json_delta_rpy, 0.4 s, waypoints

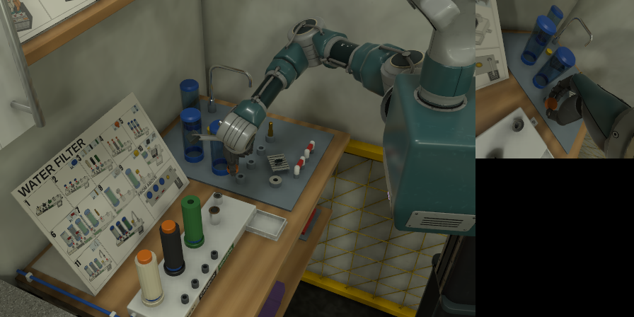R 431 -289 101, 0 -3 -100, 11 -99 3, 23, tips 15 27 124, 24 64 126, 7 64 125, -10 42 56, -22 42 51. Base. Camera 283 708 962, 10 -76 -64, -99 -12 -2

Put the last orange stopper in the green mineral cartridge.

{"arm": {"position": {"x": 20.7, "y": 57.8, "z": 40.4}, "rotation": {"roll": 0.1, "pitch": 0.1, "yaw": 16.6}, "grip": 0.08, "thumb": {"thumb_x": 2.0, "thumb_y": 14.9, "thumb_z": -4.0}, "index": {"index_x": -1.5, "index_y": -8.8, "index_z": -2.6}, "middle": {"middle_x": -0.2, "middle_y": -5.5, "middle_z": -1.9}, "ring": {"ring_x": -0.9, "ring_y": 0.5, "ring_z": -0.2}, "little": {"little_x": 0.3, "little_y": 0.1, "little_z": 0.6}}, "base": {"forward": 0.1, "left": 0.0, "turn_left": 0.0}}
